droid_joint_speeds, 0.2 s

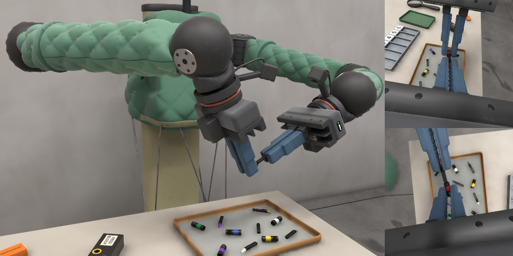R joints 95 42 -93 70 -64 80 -68, 960 -283 112, -3 42 -91, 100 9 0, 8. L joints 81 13 -79 68 123 -43 123, 956 -233 124, 7 -90 -43, -100 -4 -9, 4. Torso joints 522. Camera 1434 -595 311, -89 40 -23, 41 91 0

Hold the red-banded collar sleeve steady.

[0.00, 0.00, 0.00, 0.00, 0.00, 0.00, 0.00, 1.00, -0.01, -0.01, 0.00, 0.01, -0.02, 0.04, 0.00, 1.00, 0.000]
